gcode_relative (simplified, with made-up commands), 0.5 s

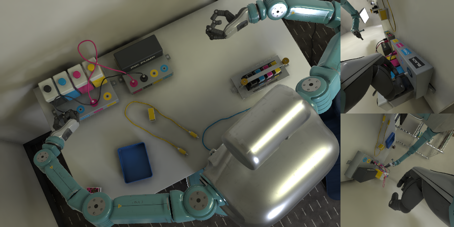R 495 -187 277, 88 38 -28, -40 92 0, 10, tips 17 29 106, 17 65 108, 6 44 74. L 648 391 78, 85 -22 -48, 26 97 0, 2, tips 18 -34 106, 18 -57 108, 6 -45 63. Base. Camera 184 260 1407, 14 -12 -98, -67 -74 0

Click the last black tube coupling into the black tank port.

T1 G91 G1 X0.0 Y0.0 Z0.0 A0.0 B0.0 C0.0 S10.7
T2 G91 G1 X-1.7 Y1.4 Z-6.6 A0.0 B-0.1 C0.0 S0.1
